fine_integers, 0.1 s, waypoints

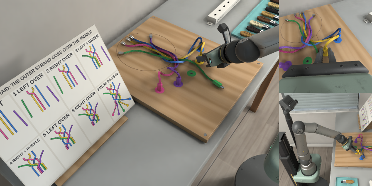R 502 79 27, 72 -20 -66, -27 -96 -1, 17. Camera 184 870 751, 41 -52 -75, -79 -61 0
50218,7872,2740,27448,-3856,12390,1664

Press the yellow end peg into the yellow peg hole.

50220,7884,2549,27568,-3810,12189,2964
